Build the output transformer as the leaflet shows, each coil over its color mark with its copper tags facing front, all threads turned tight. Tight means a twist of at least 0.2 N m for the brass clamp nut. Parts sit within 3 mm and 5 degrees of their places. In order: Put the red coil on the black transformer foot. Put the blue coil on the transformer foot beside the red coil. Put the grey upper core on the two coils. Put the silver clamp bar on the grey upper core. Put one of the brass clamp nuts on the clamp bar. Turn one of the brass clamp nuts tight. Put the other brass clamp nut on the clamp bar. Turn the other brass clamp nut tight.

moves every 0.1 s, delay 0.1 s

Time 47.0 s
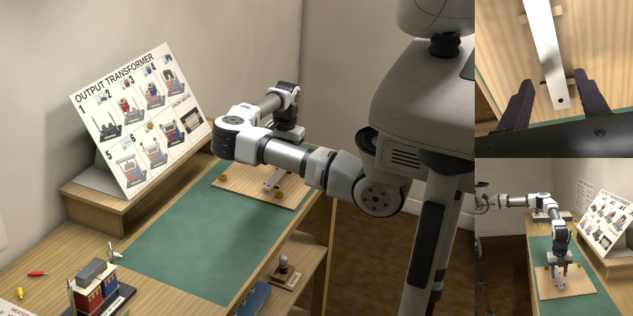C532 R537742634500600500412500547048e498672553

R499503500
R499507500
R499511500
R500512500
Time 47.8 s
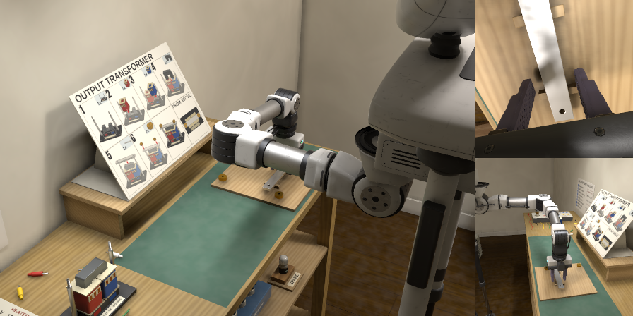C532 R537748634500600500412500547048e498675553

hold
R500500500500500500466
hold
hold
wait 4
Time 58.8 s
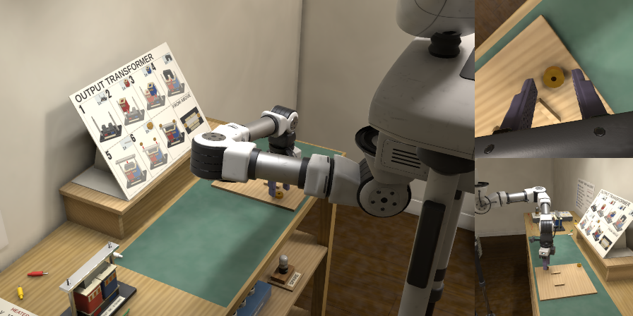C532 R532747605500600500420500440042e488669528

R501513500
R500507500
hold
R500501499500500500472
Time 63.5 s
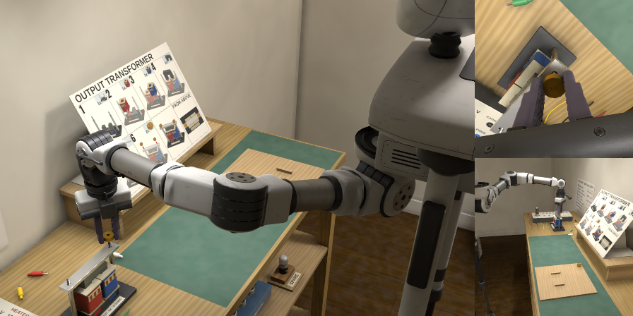C532 R430716516500600500590500543023e502651460

R500506500
R500507500
R500507500
R500506500
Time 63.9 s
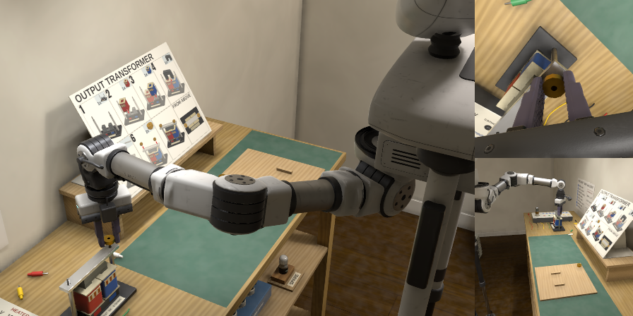C532 R430719516500600500590500543023e501652460

R500505501
hold
hold
R500502501500524500500e500508497
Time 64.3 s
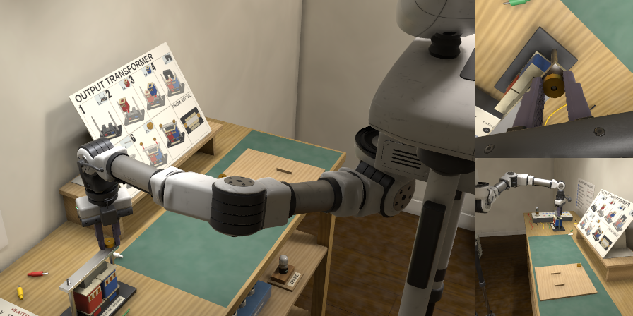C532 R430720516500600500590500543023e501653460

R500501501500548500500
R500501501500561500500
R500501500500563500500
R500501500500563500500
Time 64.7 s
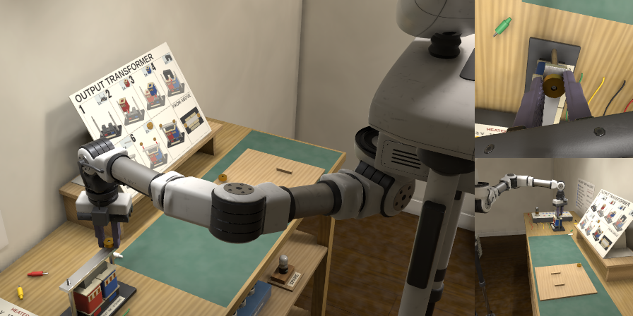C532 R430720516500600500598500481023e501656459

R500501500500563499500
R500501501499562499500
R500501501499562500500
R500501501500562500500
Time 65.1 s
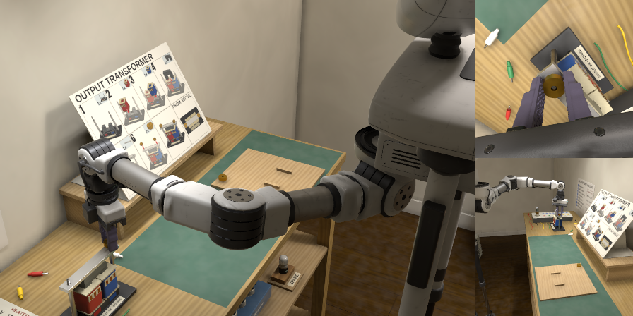C532 R430720515500600500548500412023e501658459

R500501500500562500500
R500501500500562500500
R500501501499562499500
R500501501499562500500
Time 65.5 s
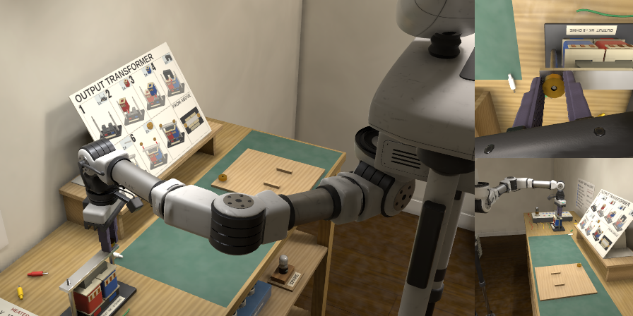C532 R430720515500600501463500407023e501660458

R500501501499562500500
R500501501500562500500e498509500
R500501501500562500500
R500501501499562500500
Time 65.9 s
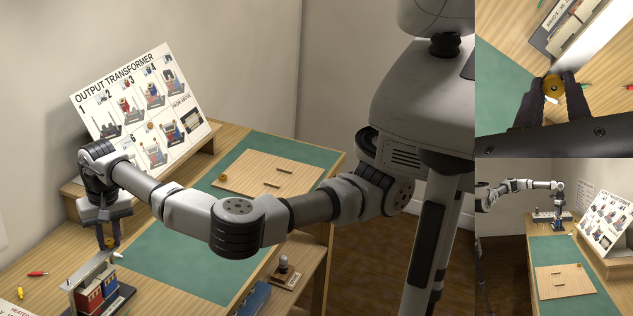C532 R430720515500600500405500468023e501663458

R500501501499562499500
R500501501499562499500
R500501501500562499500
R500501501500562499500
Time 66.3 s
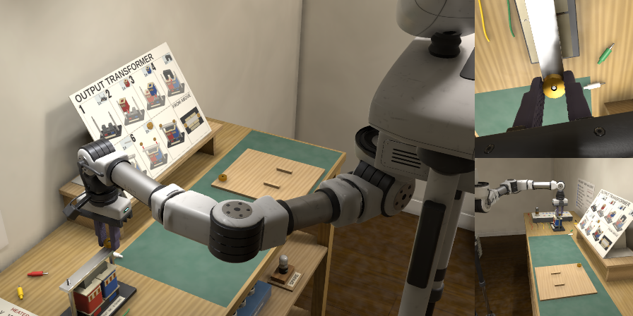C532 R430720515500600500415500552023e500664458

R500501501499562499500
R500501501499562500500
R500501501499562500500
R501501501499562499500
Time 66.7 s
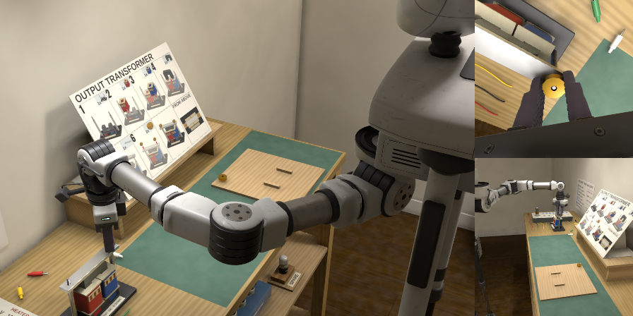C532 R430720515500600501485499599023e500666458

R501501501499558499510
R500501501499538500508
hold
R500501501500503500500
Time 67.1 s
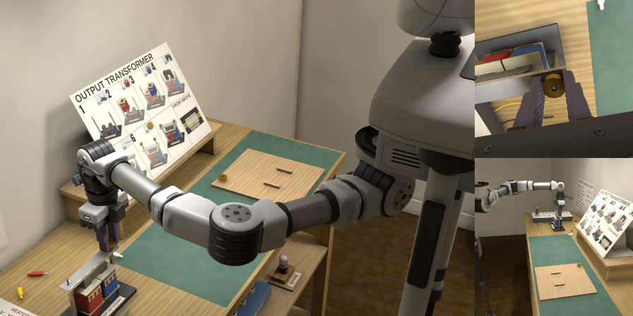C532 R430720516500600500549500587024e500666458

hold
hold
R500499499500495500500
R500498499500476500500
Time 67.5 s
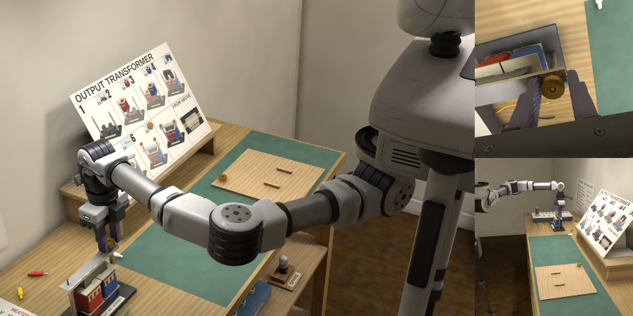C532 R430721516500600500549500587031e500666458

R501496499500455500500e500499500
R501497500500443500500e500500500
R500499500500440500500
R500500500500440500500
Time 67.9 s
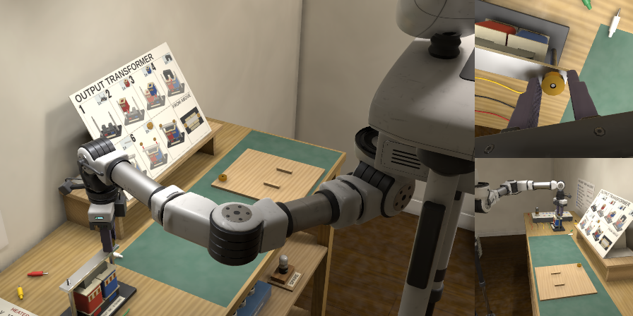C532 R430720516500600500489500599031e500666458

R500500500500440501500
R500500500500440501500
R500500500501440500500
R500500500501440500500
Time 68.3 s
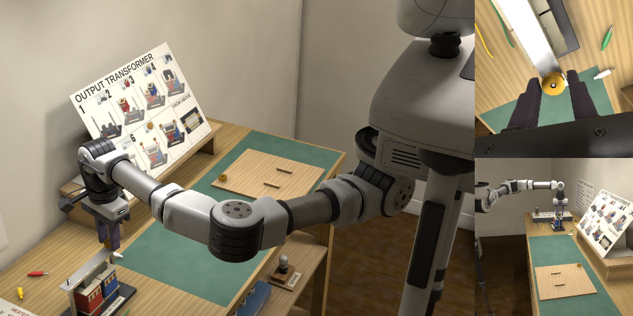C532 R430720516500600500418500557031e500665458

R500500500500440500500
R500500500500440500500
R500500500500440501500
R500500500500440501500
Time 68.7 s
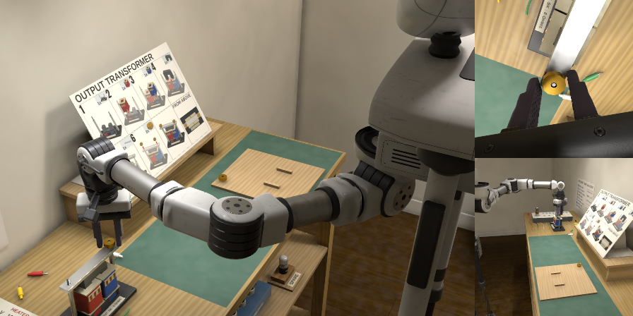C532 R430720516500600500403500477031e500663458

R500500500501440501500
R500500500501440500500
R500500500500440500500
R500500500500440500500
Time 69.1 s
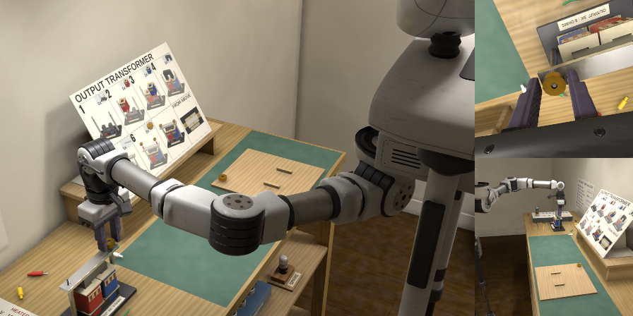C532 R430720515500600500453500412031e501661458

R500500500500440501500
R500500499500440501500
R500500500501440500500
R500500500501440500500
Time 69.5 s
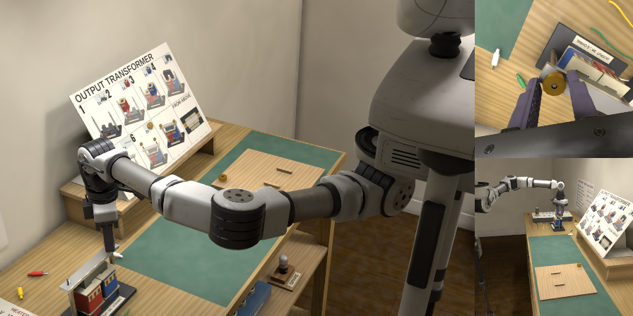C532 R430720515500600500535500406031e501658459

R500500500500440500500e500497501
R500500500500440500500
R500500501500440501500
R500500500500440501500
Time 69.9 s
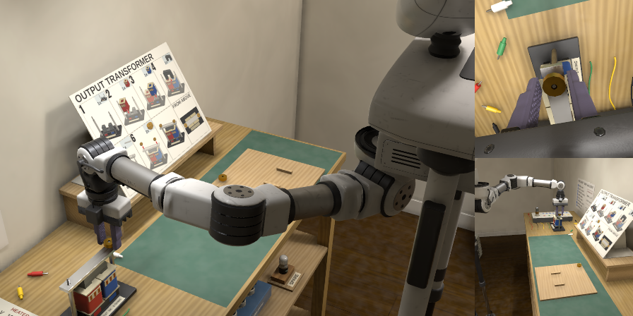C532 R430720516500600500593500464031e501657459

R500499500500444500483
R500500500500464500500
R500500500500485500500
hold
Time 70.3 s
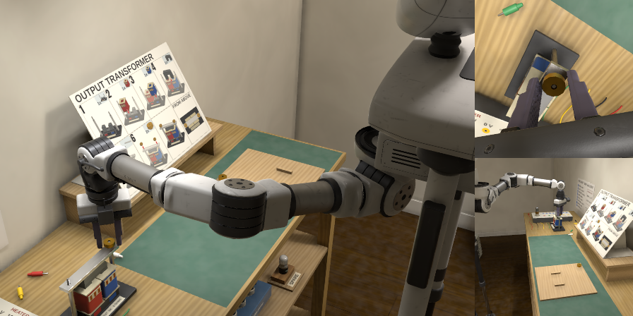C532 R430720516500600500596500526031e501654460

hold
hold
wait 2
R500500500500524500500
R500500500500547500500
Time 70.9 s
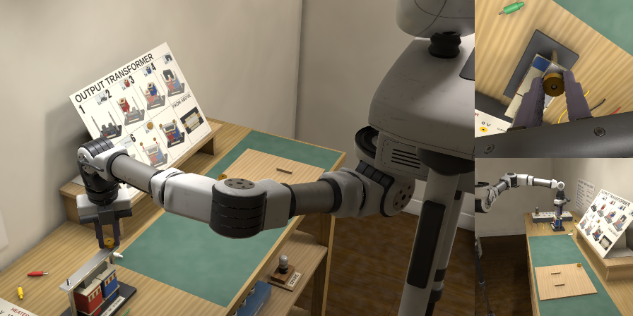C532 R430720516500600500596500527023e501654460

R500500500500559499500
R500500500500560499500
R500500500500560500500
R500500500500560500500
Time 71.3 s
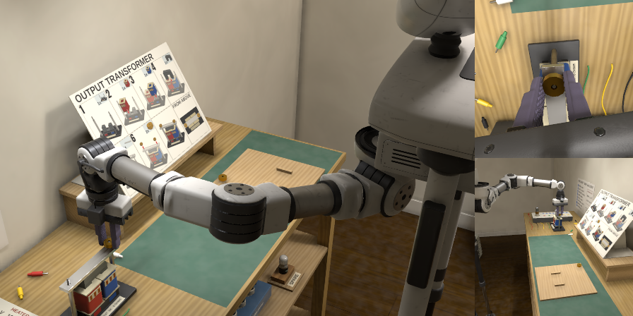C532 R430720516500600500590500456023e501656459

R500500500499560500500
R499500500499560500500
R499500500499560500500
R499500500499560500500
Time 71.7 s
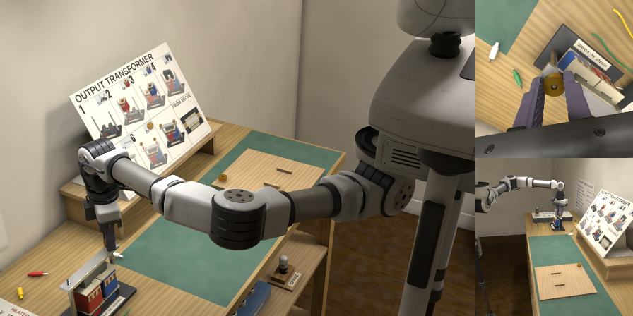C532 R430720515500600500527500404023e501659458

R499500501499561500500e499508500
R499500501499561500500
R499500501499560500500
R499500501499560500500
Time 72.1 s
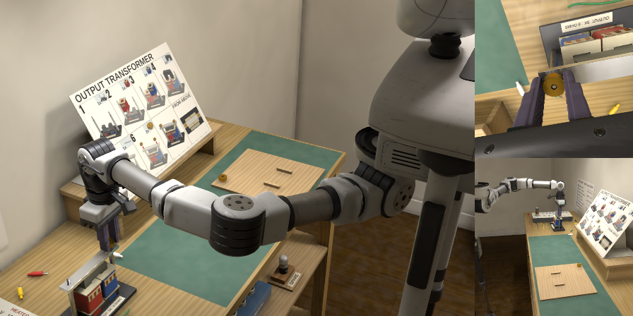C532 R430720515500600500445500416023e501662458

R499500501499560500500
R500500502500560500500
R500500502500560500500
R500500502500561500500
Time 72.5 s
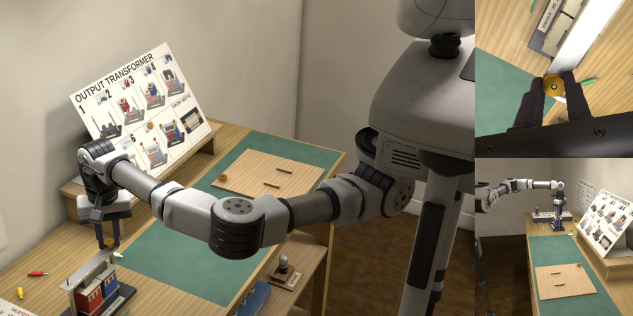C532 R430720515500600500401500485023e501663458

R500500502499561499500
R500500502499560499500
R501500502500560500500
R501500502500561499500
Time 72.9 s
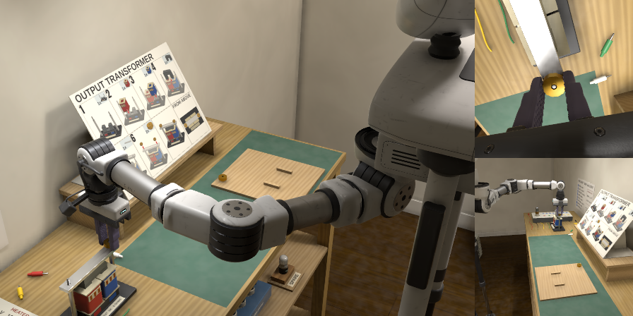C532 R430720515500600500424500564023e500664458

R501500501499561499500
R501500501500560499500
R501500501499560499500
R501500501499556500510
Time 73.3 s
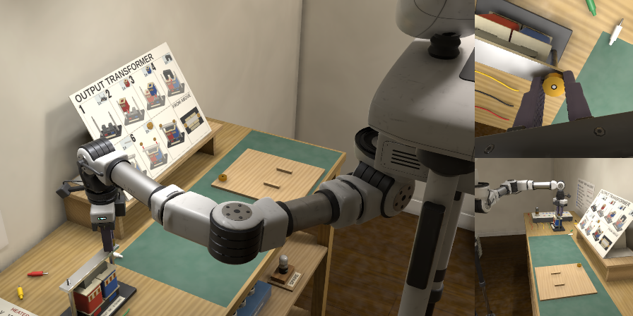C532 R430720515500600501498499600023e500666458

R501500501500537500508
hold
R501500500499503500500
R500500500499496500500
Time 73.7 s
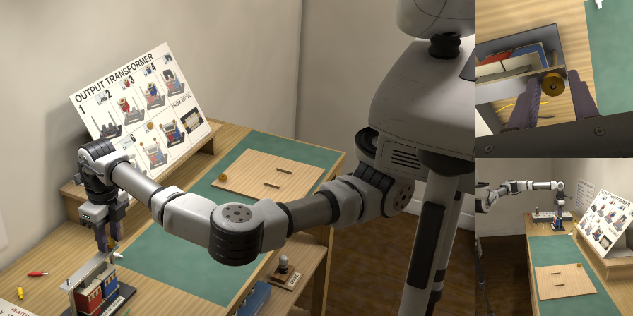C532 R430720516500600501549499587031e500666458

R500500500500477500500
R500500500501455500500e499503500
R500500500500442500500
R500500500500440500500
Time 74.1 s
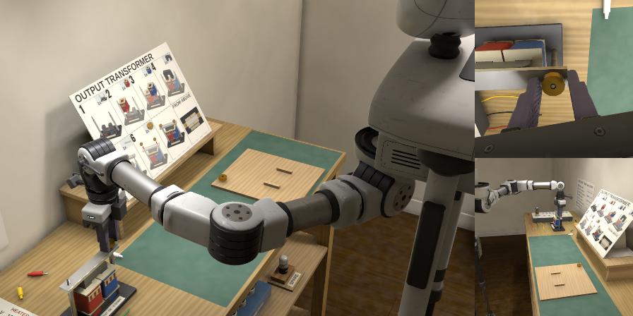C532 R430720516500600500521500598031e500666458

R500501500500440500500
R500500500501440501500
R500499500500440501500
R500499500500440500500
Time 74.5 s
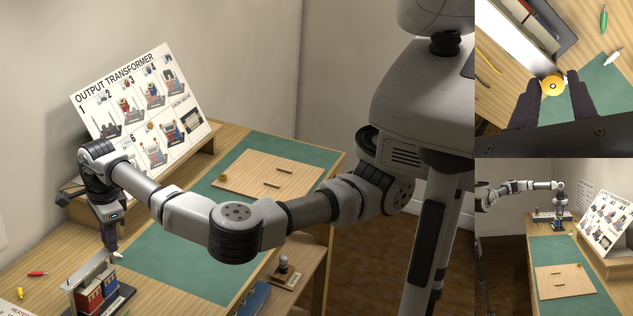C532 R430720516500600500441500580031e500666458

R500500500501440500500
R500501500501440500500
R500500499500440500500
R500500500500440500500
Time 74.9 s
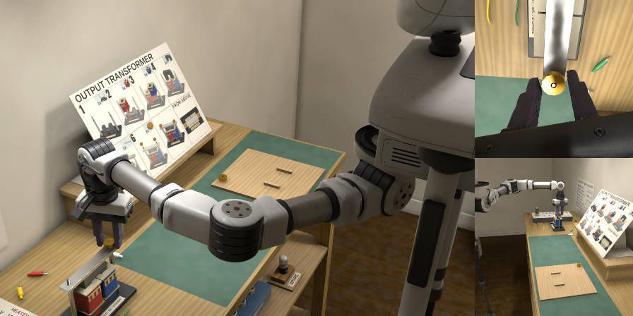C532 R430720516500600500400500509031e500664458

R500500500500440501500
R500500500500440501500
R500500500500440501500
R500500500501440500500
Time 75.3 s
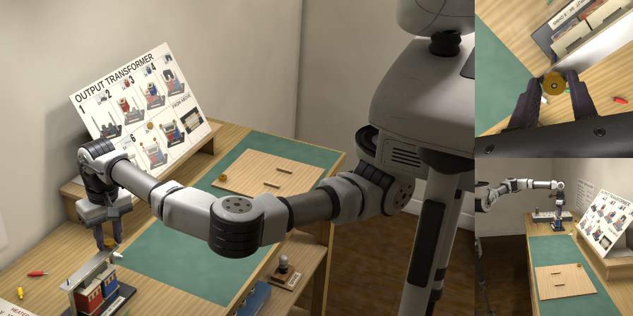C532 R430720516500600500427500431031e500662458

R500500500501440500500
R500500500500440500500
R500500500500440501500
R500500500500440501500
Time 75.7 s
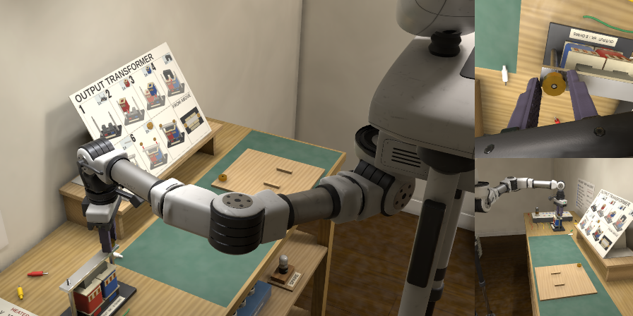C532 R430720515500600500503500400031e500660458

R500500500500440500500
R500499501500440500500
R500500500500440500500
R500500500500440501500
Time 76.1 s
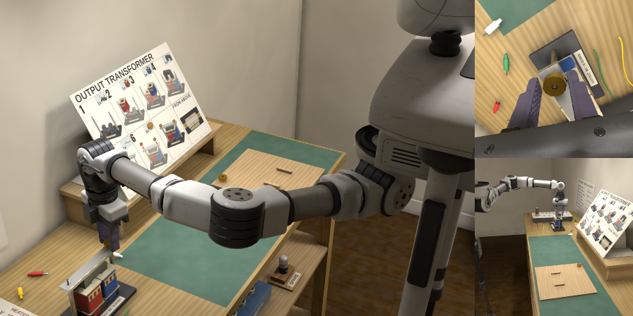C532 R430720516500600500577500436031e501657459

R500500500501440501500
R500500500501444500483
R500500499500464500500
R500500500500485500500
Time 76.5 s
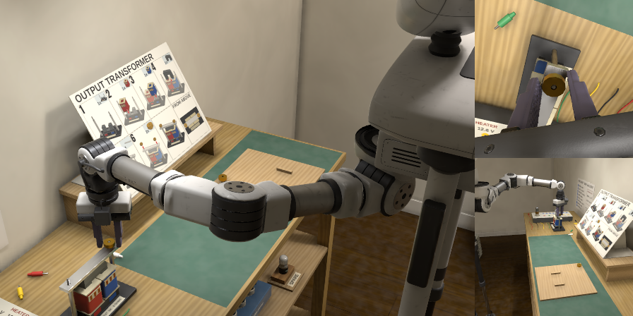C532 R430720516500600500599500514031e501654459

hold
hold
hold
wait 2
R500500500500524500500
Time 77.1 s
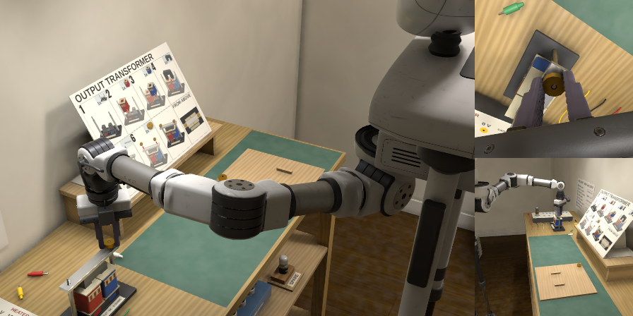C532 R430720516500600500596500527023e501654459

R500500500500547500500
R500500500499559499500
R500500500499560499500
R500500500499560500500e499510499
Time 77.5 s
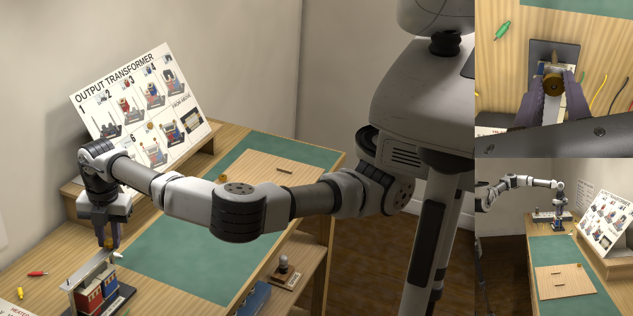C532 R430720516500600500597500475023e501656459

R500500500500560500500
R500500500500560499500
R500500500500560499500
R500500500499560500500
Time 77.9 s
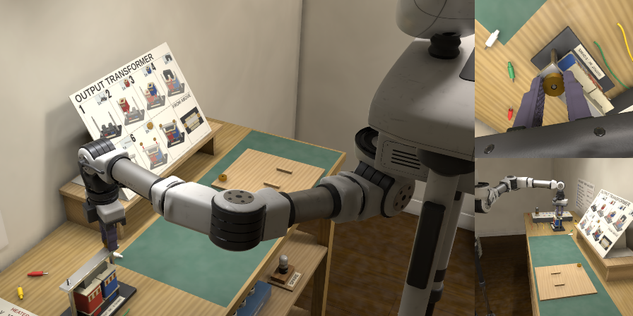C532 R430720515500600500546500411023e501659458

R499500501499560500500
R499500501499560500500
R499500501500560500500
R499500501500561500500
